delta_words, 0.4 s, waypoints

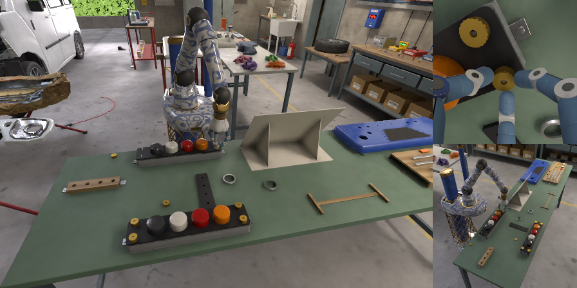R 13 627 910, -6 100 1, 70 5 -72, 22, tips 0 -22 146, 14 11 146, -14 11 146. Base. Camera 700, 1 57 82, 100 -1 0

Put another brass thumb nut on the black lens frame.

R left 1 up 9 near 1 open 6t500499500i505500501m495500501 B500500500
